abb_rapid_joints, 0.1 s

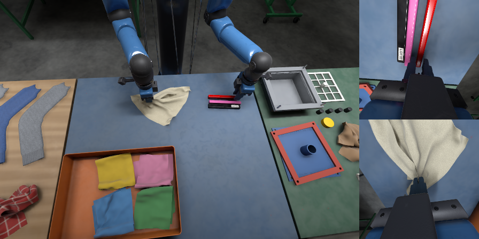R joints -23 -7 111 0 -104 -77, 364 -96 47, 0 0 -100, 99 16 0, 2. L joints 25 -14 116 0 -101 -115, 321 329 36, 1 1 -100, -100 0 -1, 20. Torso joints 730. Base. Camera 738 10 704, -39 5 -92, 0 100 6
T_ROB_R: MoveAbsJ [-22.8,-7.2,111.2,0.0,-104.0,-76.7], vmax, fine, tool0;
T_ROB_R: g_MoveTo 2.5;
T_ROB_L: MoveAbsJ [25.2,-14.4,115.7,-0.1,-100.9,-115.5], vmax, fine, tool0;
T_ROB_L: g_MoveTo 20.2;
Set_torso [730.0];
Set_base [0.0,0.0,0.0];

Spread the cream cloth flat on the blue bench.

T_ROB_R: g_MoveTo 4.9;
T_ROB_L: MoveAbsJ [25.2,-14.1,117.8,-0.1,-103.3,-115.5], vmax, fine, tool0;
